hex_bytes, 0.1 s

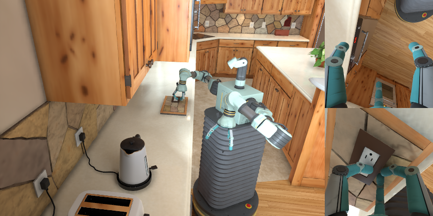R 158 860 1925, -11 99 -2, 98 10 -15, 14, tips 0 -23 133, 11 7 130, -5 7 132. L 335 743 1124, -14 98 -11, 66 18 73, 142, tips 0 82 147, 71 -41 147, -71 -41 147. Base. Camera 891, 0 44 90, 100 -1 0

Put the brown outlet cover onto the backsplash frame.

7FF7FA7C7800800800D938007E480180E8008007F2800801800800800800800800000800800800800800800800800800800800800
